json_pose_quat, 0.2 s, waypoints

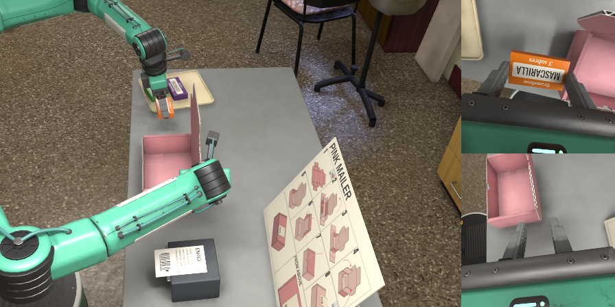R 665 -249 981, 6 73 -68, 100 -9 -1, 35. L 613 136 928, 15 0 -99, 0 -100 0, 82. Base. Camera 512 -1129 1847, 18 73 -66, 98 -20 5
{"right": {"position": [0.665, -0.249, 0.981], "rotation": [0.275, -0.677, -0.617, -0.293], "gripper": 0.035}, "left": {"position": [0.613, 0.136, 0.928], "rotation": [0.002, -0.997, -0.002, -0.073], "gripper": 0.082}, "base": [0.000, 0.000, 0.000]}

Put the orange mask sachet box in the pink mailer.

{"right": {"position": [0.665, -0.249, 0.982]}, "left": {"position": [0.601, 0.083, 0.927], "rotation": [-0.004, -0.997, 0.015, -0.073], "gripper": 0.081}}
